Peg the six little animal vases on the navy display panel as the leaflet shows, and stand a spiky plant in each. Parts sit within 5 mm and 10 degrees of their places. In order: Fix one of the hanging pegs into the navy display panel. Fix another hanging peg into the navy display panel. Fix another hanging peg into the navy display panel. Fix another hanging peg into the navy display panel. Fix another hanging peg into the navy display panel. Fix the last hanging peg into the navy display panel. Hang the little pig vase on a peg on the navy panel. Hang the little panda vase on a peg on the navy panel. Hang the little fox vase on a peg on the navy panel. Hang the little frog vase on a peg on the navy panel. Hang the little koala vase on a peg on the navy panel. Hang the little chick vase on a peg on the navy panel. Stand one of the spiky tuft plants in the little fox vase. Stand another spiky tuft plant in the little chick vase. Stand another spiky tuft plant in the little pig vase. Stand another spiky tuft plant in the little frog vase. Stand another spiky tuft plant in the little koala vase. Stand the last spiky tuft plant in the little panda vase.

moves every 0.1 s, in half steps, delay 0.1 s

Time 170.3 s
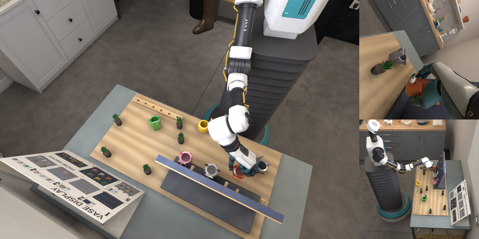C560 R556701309497593463597493477047t515514625i524575626m506576626r490543556l478541551e557661404

R501502478
hold
hold
hold
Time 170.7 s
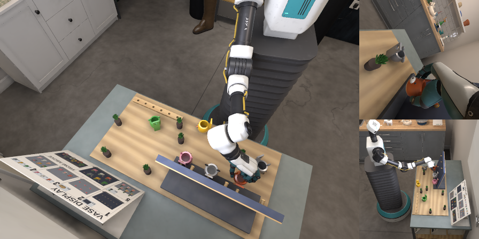C560 R556702306498593463597493479047t515514625i524575626m506576626r490543556l478541551e557658401

hold
hold
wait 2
R499494497497498501500
R496494489
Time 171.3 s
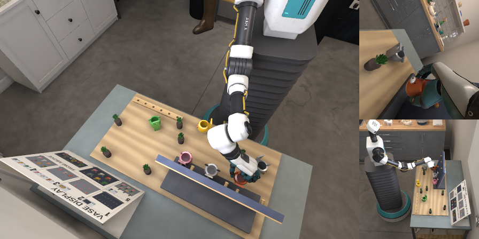C560 R556702306498592462598493479047t515514625i524575626m506576626r490543556l478541551e556658401

R495494487497500501500
R495496487497500501500
R496500489
R496498489
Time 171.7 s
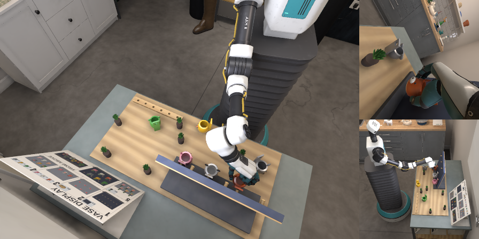C560 R555702303498592461598493480047t515514625i524575626m506576626r490543556l478541551e555655399

R497500492
R497500492
R500500496
R501500498
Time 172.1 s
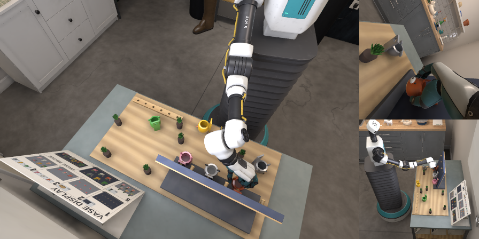C560 R554703301498592461598493480047t515514625i524575626m506576626r490543556l478541551e554652396

R501498498t501513498
R501496498
hold
R502496501
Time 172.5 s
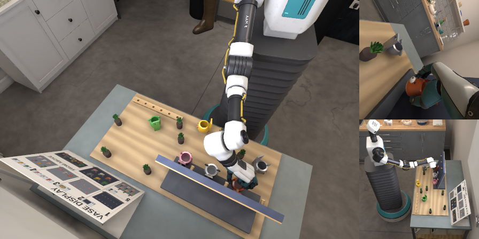C560 R553704300498592461598493480047t516514625i524575626m506576626r490543556l478541551e554651396

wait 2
R502498501t500506500i500497500m500496499
Rt499500500i500499500m500499500
Rt500498500i500502500m500502500
R501500503t500496500i500505500m500504500
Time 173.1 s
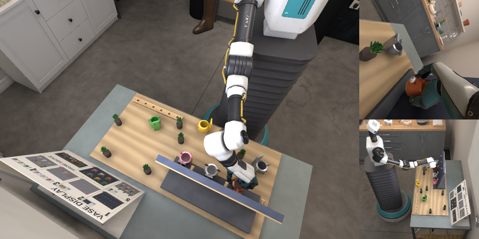C560 R553704300498592461598493480050t516512625i524576626m506577626r490543556l478541551e554650395

Rt500491500i500513500m500512500r500499502l500499501
R503498503t499483499i500520499m500520499r500497503l501498505
Rt499487499r500498506l500499504
Rt499493500m500508500r500499504l500499503
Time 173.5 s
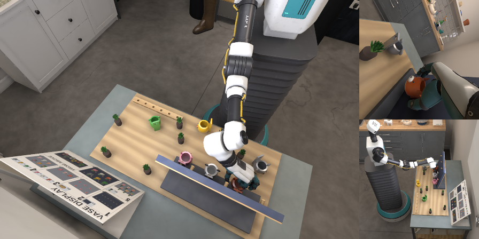C560 R553704300498592461598493480079t515499624i524593626m507593625r490541558l478540554e554650396

R505496504t500499500m500502500l501499504
R510492516r500500502l501499504
R518486532i499500500
R524480548r500500502
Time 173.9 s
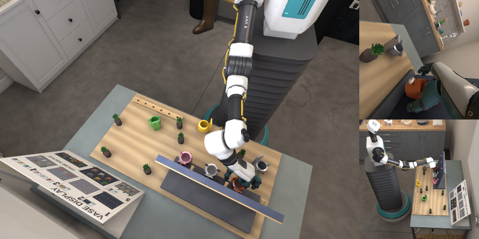C560 R554703302498592461598493480086t515496624i524598625m507598625r490540563l479539558e554652397

R519480559500498500500r500500502l500500501
R490484570498494499500r500500502
R456488579495490496500r500500502
R427490579495488496500
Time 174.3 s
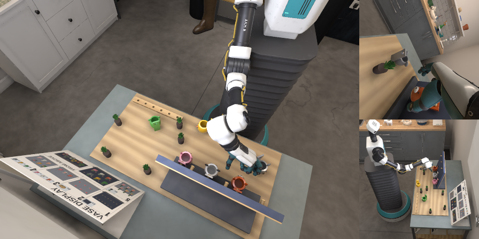C560 R553700317500591459598492483086t515496624i523598625m507598625r490540565l479539559e554667412

R417490572495488496500
R413488566496488498500
R409488564496490498500
R410488563496490500500
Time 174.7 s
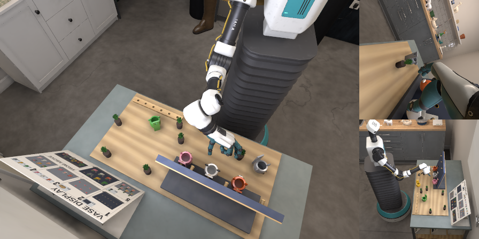C560 R535698331505590456599490491086t515496624i523598625m507598625r490540566l479539559e536670424

R411488561496490500500
R411488561496490500500
R410488563496492500500
R412488563495492502500
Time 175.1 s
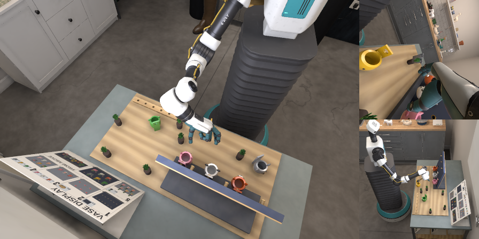C560 R516696344508588453599490498086t515496624i523598625m507598625r490540566l479539559e518665436

R415490567495494502500
R414490569495494502500
R416492570495494502500
R419496569495494502500
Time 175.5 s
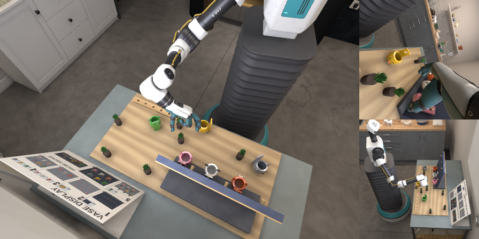C560 R498695358509586450600492503086t515496624i523598625m507598625r490540566l479539559e503656450

R420500571497496503500
R421506574496496505500
R424510576493496506500
R432518573493498506500
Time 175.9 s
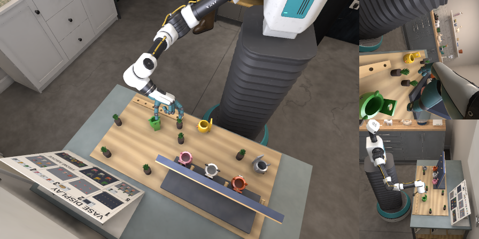C560 R483696371509585448600494506086t515496624i523598625m507598625r490540566l479539559e496648458

R437526571493498506500
R450530563493498506500
R461528553493500506500
R474526534496500505500
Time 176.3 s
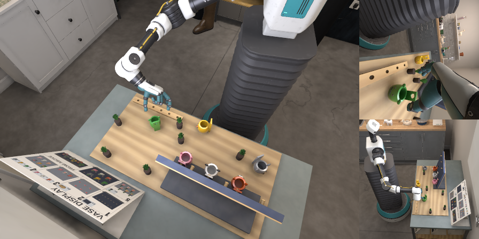C560 R469703386506581442600498508086t515496624i523598625m507598625r490540566l479539559e491639467

R485522518497500503500
R498514505499500502500
hold
R503498499
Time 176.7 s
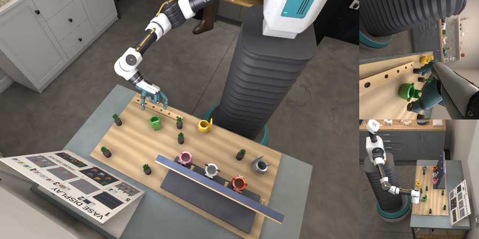C560 R467706389505581441600500508086t515496624i523598625m507598625r490540566l479539559e491640467

hold
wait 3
R504494500
hold
R503496499
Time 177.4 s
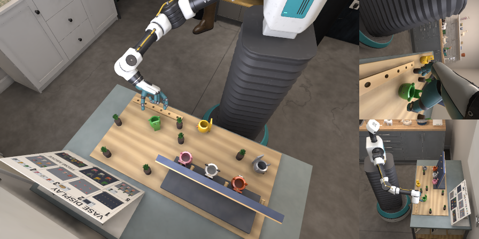C560 R467706388505581441600500508086t515496624i523598625m507598625r490540566l479539559e492640467

hold
hold
hold
R505518485t500506500i500493500m500495500
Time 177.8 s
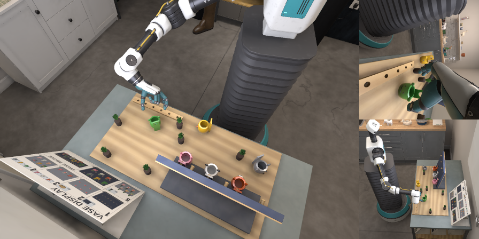C560 R467706388505581441600500508086t515496624i523598625m507598625r490540566l479539559e492641467

R505540469499502502500
R507550461t500505500i500494500m500495500
R507544466t500505500i500493500m500495500
R506536472t500505500i500493500m500495500
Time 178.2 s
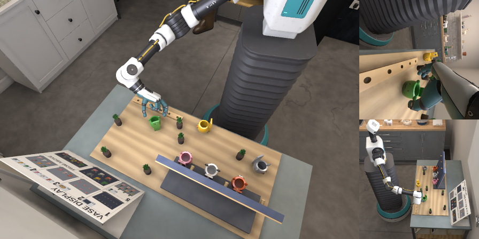C560 R467714382504581441600500507074t515502624i523590625m506592625r490540566l479539559e496648459

R505528478t500505500i501494500m500495500
R506516487t500505500i501494500m500495500
R505506494500500500500t500505500i500494500m500495500
R503500499t500505500i500495500m500495500
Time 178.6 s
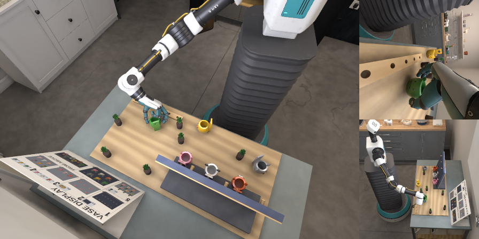C560 R468720378504581441600500507060t515509624i524581625m506585625r490540566l479539559e500651448

Rt500505500i500495500m500495500
Rt500504500i500495500m500495500
Rt500504500i500500501m500495500
Rt500499500i500501500m500495500
